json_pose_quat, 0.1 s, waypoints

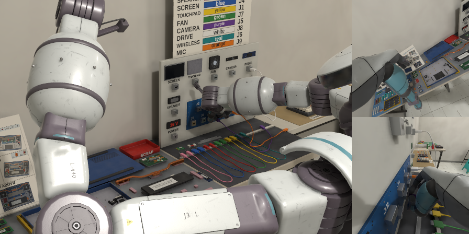R 1041 -432 72, 53 -14 -83, -10 -99 10, 0, tips 21 44 133, 28 70 137, 9 56 78. L 608 462 482, 0 0 -100, -100 0 0, 119, tips 21 14 152, 30 -130 154, 6 -130 154. Base. Camera -398 959 887, 72 -58 -38, -63 -78 1
{"right": {"position": [1.041, -0.432, 0.072], "rotation": [0.064, 0.957, -0.035, 0.281], "gripper": 0.000, "thumb": [0.021, 0.044, 0.133], "index": [0.028, 0.070, 0.137], "middle": [0.009, 0.056, 0.078]}, "left": {"position": [0.608, 0.462, 0.482], "rotation": [0.000, -0.707, 0.707, 0.000], "gripper": 0.119, "thumb": [0.021, 0.014, 0.152], "index": [0.030, -0.130, 0.154], "middle": [0.006, -0.130, 0.154]}, "base": [0.000, 0.000, 0.000]}

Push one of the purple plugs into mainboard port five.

{"right": {"position": [1.047, -0.432, 0.070], "rotation": [0.041, 0.952, -0.034, 0.300], "thumb": [0.028, 0.064, 0.123], "index": [0.032, 0.050, 0.124], "middle": [0.009, 0.055, 0.079]}, "left": {"position": [0.609, 0.461, 0.482]}, "base": [0.000, 0.000, 0.001]}
